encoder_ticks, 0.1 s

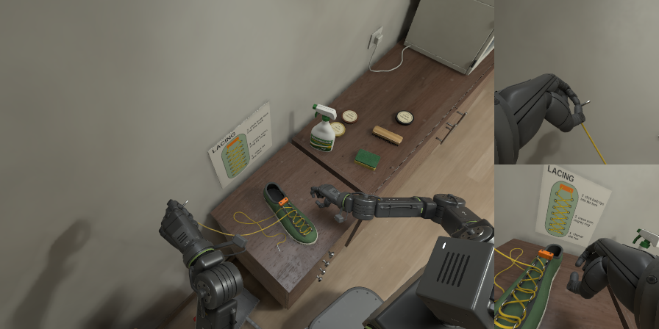R joints 24 37 -47 123 1 -63 76, 511 -76 158, 35 38 -86, 94 -13 32, 5, tips 14 27 90, 15 52 92, 6 36 63, -8 34 56, -18 32 50. L joints 86 67 -36 111 52 -67 55, 547 333 638, 78 -19 -60, -63 -27 -73, 0, tips 15 -32 91, 16 -43 92, 6 -37 55, -8 -35 48, -18 -35 44. Torso joints 779. Base. Camera 193 322 1295, 46 -22 -86, -59 -80 -10
2318,2466,1509,3446,2061,1336,2913,5,14,27,90,15,52,92,6,36,63,-8,34,56,-18,32,50,3021,2812,1640,3309,2636,1287,2677,0,15,-32,91,16,-43,92,6,-37,55,-8,-35,48,-18,-35,44,779,0,0,2048

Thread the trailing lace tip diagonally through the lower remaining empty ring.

2317,2466,1509,3445,2059,1338,2914,5,14,27,90,15,51,92,6,36,63,-8,34,56,-17,32,50,2922,2877,1609,3390,2598,1327,2773,0,15,-35,88,17,-39,90,5,-37,55,-8,-35,49,-18,-35,44,780,0,0,2048
